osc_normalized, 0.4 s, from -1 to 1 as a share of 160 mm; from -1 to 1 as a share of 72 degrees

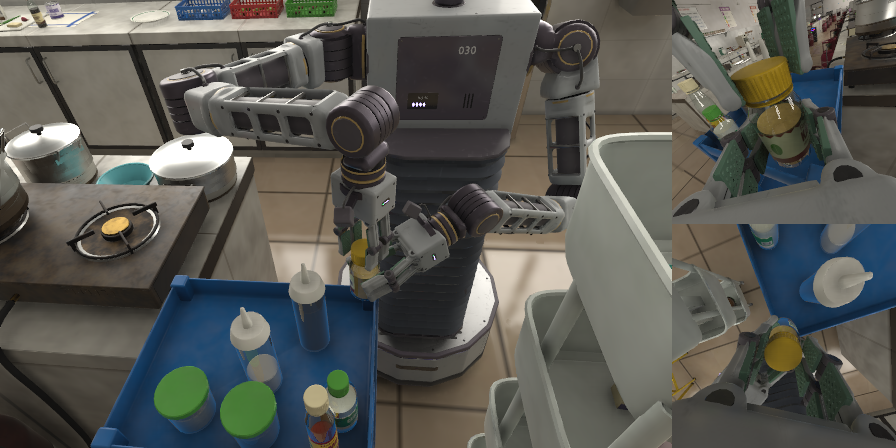R 533 -157 999, 0 -1 -100, -58 -81 1, 43. L 529 -154 922, 46 -83 -30, -87 -49 0, 51. Camera 1020 -126 1500, -73 -11 -67, -10 99 -6

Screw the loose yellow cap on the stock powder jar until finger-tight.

[-0.007, -0.002, 0.005, -0.003, 0.003, -0.028, 0.38, 0.000, 0.000, 0.000, 0.000, 0.000, 0.000, 0.25]
